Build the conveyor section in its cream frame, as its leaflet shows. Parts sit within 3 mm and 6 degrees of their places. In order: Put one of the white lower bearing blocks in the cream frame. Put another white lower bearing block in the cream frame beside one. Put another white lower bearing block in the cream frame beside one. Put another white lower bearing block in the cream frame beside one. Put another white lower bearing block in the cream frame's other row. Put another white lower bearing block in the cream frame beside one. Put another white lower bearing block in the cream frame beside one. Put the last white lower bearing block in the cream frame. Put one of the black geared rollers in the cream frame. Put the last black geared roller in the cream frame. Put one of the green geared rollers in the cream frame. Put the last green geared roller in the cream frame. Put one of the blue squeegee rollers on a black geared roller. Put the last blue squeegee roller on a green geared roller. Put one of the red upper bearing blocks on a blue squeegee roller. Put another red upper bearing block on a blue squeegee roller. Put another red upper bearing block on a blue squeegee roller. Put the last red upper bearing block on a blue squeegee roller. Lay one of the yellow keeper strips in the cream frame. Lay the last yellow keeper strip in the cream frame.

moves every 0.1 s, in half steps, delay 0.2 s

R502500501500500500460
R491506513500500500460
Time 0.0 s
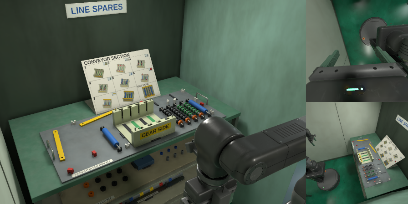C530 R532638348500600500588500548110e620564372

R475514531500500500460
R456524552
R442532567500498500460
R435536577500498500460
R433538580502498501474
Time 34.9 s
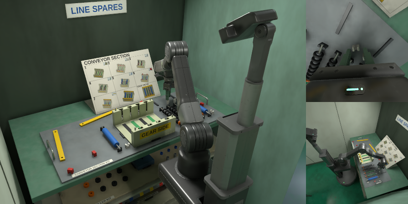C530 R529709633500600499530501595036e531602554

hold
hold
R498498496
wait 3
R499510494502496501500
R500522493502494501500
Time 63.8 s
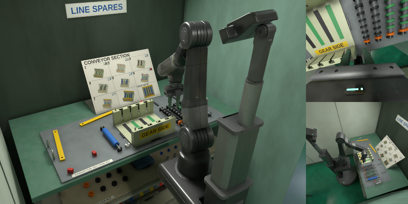C530 R534686566500600500596500528036e541566497

R543514571500538500500
R541516570500538500500
R541516570503536500500
R540516572503536500500
R541516570500536500500
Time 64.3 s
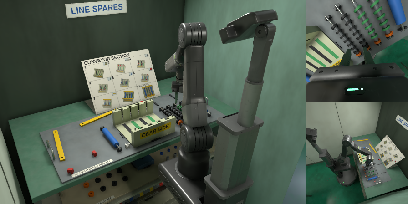C530 R545690586500600500600500494036e542572515

R541518570500536500500
R541518570501536498500
R541518570501536498500
R541520570501536498500
R539520569502536501500
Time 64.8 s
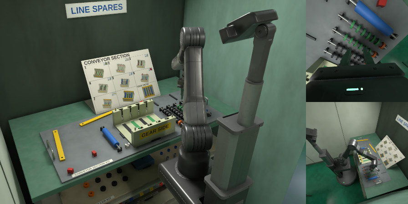C530 R557695605500600500592500461036e545581532

R541520567502536501500
R541520567501538498500
R539522569501536498500
R539522569500536500500
R539522566500536500500
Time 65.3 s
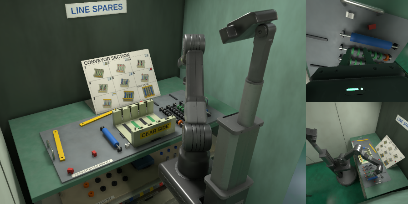C530 R568701625500600500574500433036e550593548

R537522562503532500500
R533522557503526500500
R523520543500516500500
R515516528500508500500
R506508512
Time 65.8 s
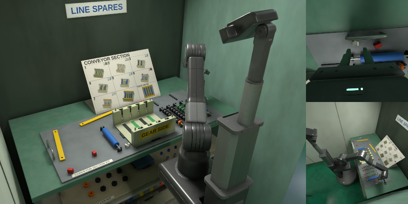C530 R577708641500600499554500416036e555608561

R502500501
hold
hold
R500498497
hold
hold
R498496496
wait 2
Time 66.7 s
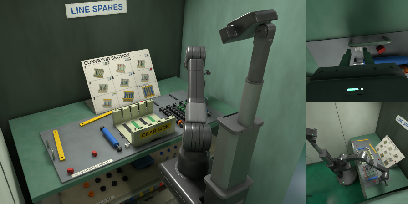C530 R578709643500600500553500415036e556610562

hold
R500510493
R500522490501502498500
R500528493
R498526496500502500500
R500516497
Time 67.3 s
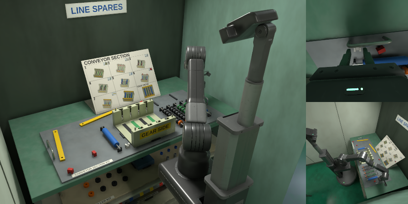C530 R578712642500600500552500415036e556610563

hold
hold
hold
R500498497500500500464
hold
hold
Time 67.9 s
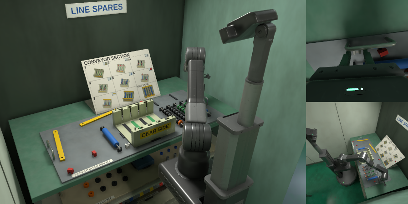C530 R578715642500600500552500414036e556612563

hold
hold
hold
R498494496
R494472491
R487450481502496501500
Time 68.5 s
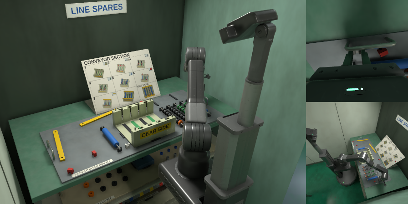C530 R578715641500600500552500414023e556611563

R470436459500484503500
R455436439498472503500
R447442426495466504500
R442454418495464504500
R440462414495464504500
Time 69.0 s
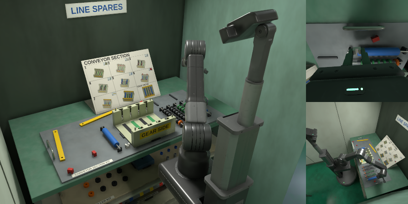C530 R569701630498600499566500425023e552597552

R439468413494464505500
R439472413494464505500
R439476413493462503500
R438478410493462503500
R438482410493464503500
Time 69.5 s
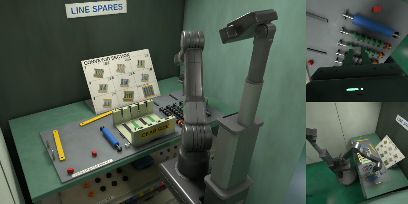C530 R553693607496600493587500451023e545582535

R438484410493464503500
R437484412493464503500
R437486412493464503500
R438488410494464501500
R441490410493462500500
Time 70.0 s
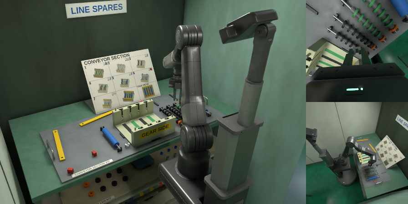C530 R536689584498599486599500483023e539574519

R441490410493462500500
R440492412493464500500
R440492412493464500500
R440494412493464500500
R440496412493464500500
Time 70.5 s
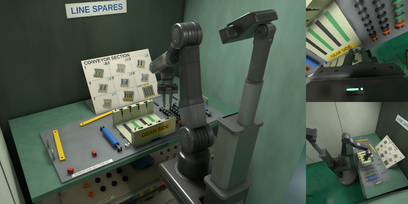C530 R519686558505598481598499521023e534569503

R441498413494464498500
R443498414494464498500
R444500419494468498500
R448504427496476499500
R462506446497486500500
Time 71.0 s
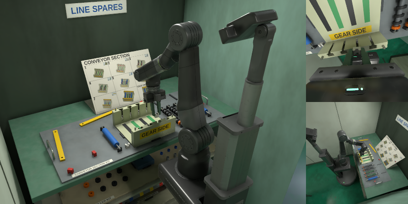C530 R505686538513597479587499549023e532566492

R475506466
R489504485
hold
hold
hold
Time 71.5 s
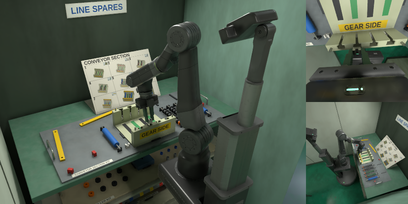C530 R499687529514597479584500554023e530566489

hold
R502500501
hold
R502500501
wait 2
R502510501
R502518501
R499516502503498502500
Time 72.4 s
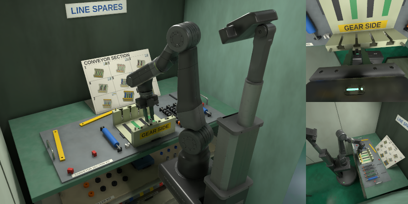C530 R499688530514597479584500554023e530566490

R498508503508498506500
R500502500516500511500
R501502498523500516500
R501504498525500517500
R501506498522500513500
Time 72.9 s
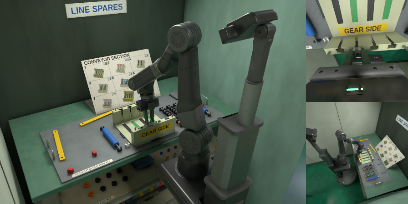C530 R499691530506599491584500555023e533565486

R501508498513500509500
R503510500505500503500
R502508501
hold
hold
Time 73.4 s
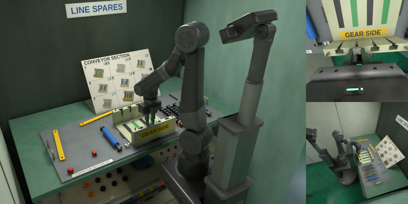C530 R499693530500600500584500555023e537564483

hold
R501500498500500500513
hold
hold
R500500500
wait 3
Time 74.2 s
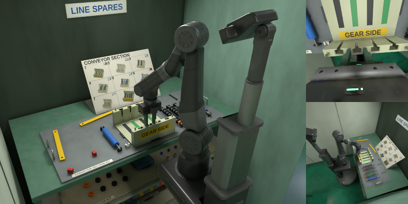C530 R499693529500600500584500555036e536564483

hold
R498486499502506501490
R493474495502512501500
R487472491502522501500
R481476489502530501500
R476480488502536501500
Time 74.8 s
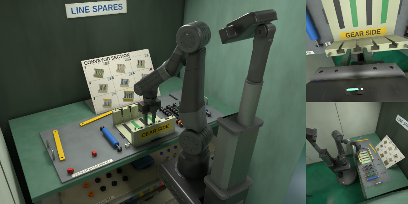C530 R498690529500600501587500549026e540564480

R475482487503538502500
R474486484504538501500
R473488483504538501500
R470490484502538501500
R470492484502536501500
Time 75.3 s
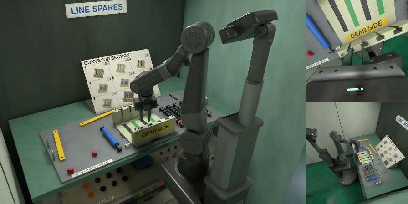C530 R491685525500600504598499518026e541564478

R470496484503536500500
R473498483504538501500
R473500483504538501500
R473500483503538500500
R471502482503538500500
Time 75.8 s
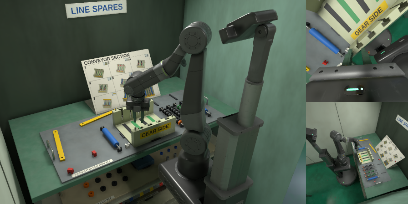C530 R483684521501600507599500483026e538564478

R471506482503538500500
R473510483503538500500
R474512484503538500500
R476514486503538500500
R479518485503538500500
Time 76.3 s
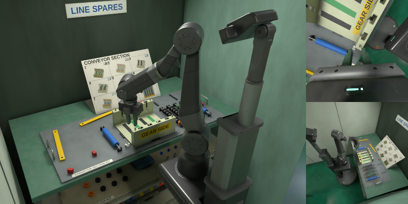C530 R475685516505599509587500450026e531565478

R482522487502536497500
R487526491501532498500
R492532494501526498500
R497540498501518498500
R500560500
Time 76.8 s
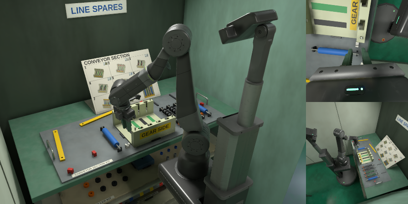C530 R470692513511599509564500423026e521567480

R503574500
R502566501
R500544500
R501520498
R503504500
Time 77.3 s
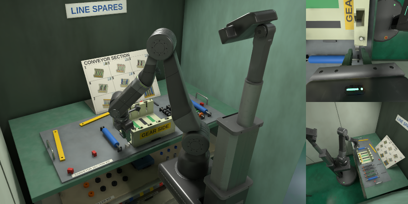C530 R470707513512599508562499421026e506573482

hold
hold
hold
hold
R503510500499510502500
R503522500500520503500
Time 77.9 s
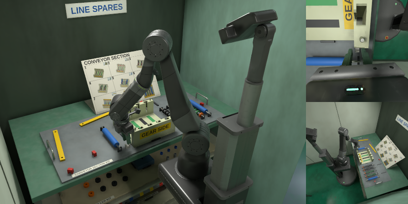C530 R470709513511599508562500421026e506573483

R502528501502516501500
R500528500500506500500
R500518500
hold
hold
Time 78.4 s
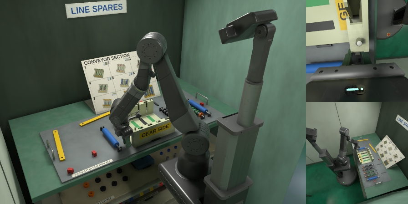C530 R469715513511599507554500416026e500576484

hold
R503500500
R503500500500500500474
hold
hold
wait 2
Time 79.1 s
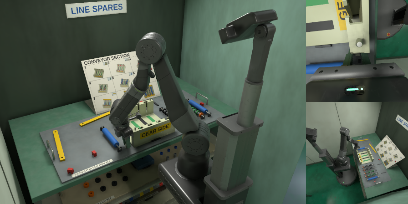C530 R470715513511599507554500416013e500576484

hold
R503484500
R503458500498500499500
R504428501495500497500
R509404501490500493500
R517392504485500490500
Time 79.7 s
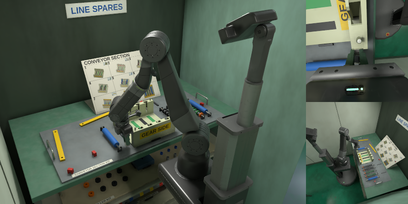C530 R470707513512599506554498416013e507572483

R525392510484500489500
R536406518485500490500
R549430527487498491500
R555466533487498491500
R555508533487500491500
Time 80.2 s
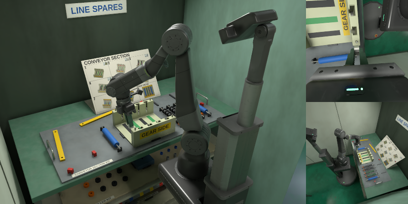C530 R478682516520598493554483417013e526566482

R545532527490500493500
R527536517496500495500
R513526506500500497500
R504512501
hold
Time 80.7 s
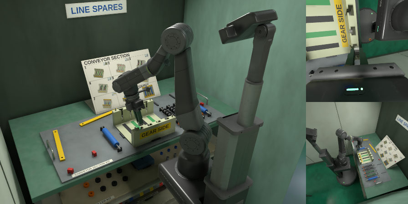C530 R487687522526596486552474419013e523567487

hold
R500510500
R499520502
R498516503502500501500
R498506503507500505500
R502502501516500511500
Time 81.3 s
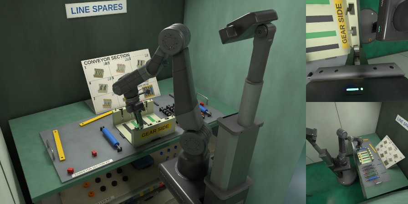C530 R486690522526596486553474419013e521568488

R503502500525500517500
R501504498526498518500
R501506498521500515500
R501508498513500509500
R503508500
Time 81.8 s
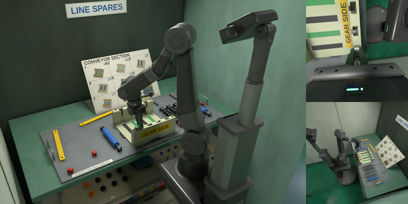C530 R487691522514599504555495417013e529566482

R502506501
hold
hold
hold
R500500500500500500513
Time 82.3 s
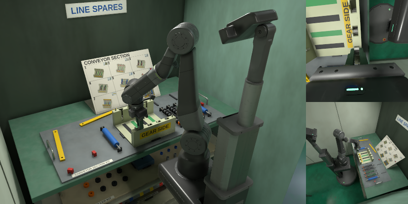C530 R487693522512599507555500416013e529566482

hold
hold
hold
hold
hold
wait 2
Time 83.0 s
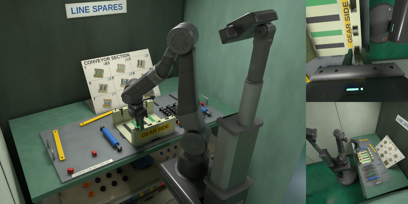C530 R487693522512599507555500416026e529566482

R509482509500498500516
R515464518500496500500
R525464530499486502500
R533478540499476502500
R539490549499468502500
R544496553499464502500
R544500555499464502500
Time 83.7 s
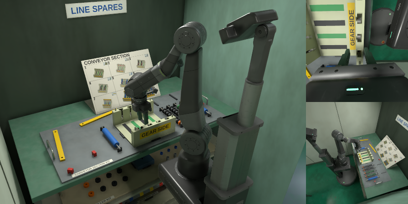C530 R492686529510599508565500424042e536564481

R544504555499464502500
R543508554499464502500
R543510554499464502500
R543510554497464500500
R544512553497464500500
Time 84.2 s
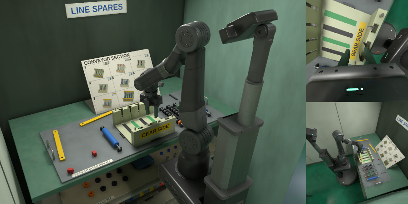C530 R504687544505600508587500450042e537565485

R543514554497464500500
R542516551497464500500
R542516551498464499500
R542516551498464499500
R542516551497462500500
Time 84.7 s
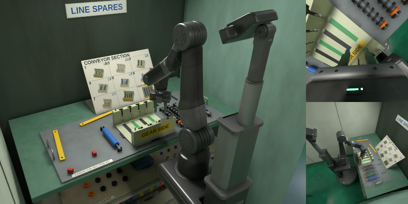C530 R515691558501600506598500481042e535566496

R544518553497462500500
R542520551498464499500
R542520551498464499500
R543520550498464499500
R543520550498464499500
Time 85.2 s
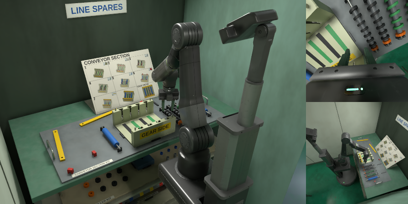C530 R526696572499600503599500515042e535570510

R542522549498464499500
R540522548498464499500
R536522542498468499500
R532520537500476497500
R525518527500486497500
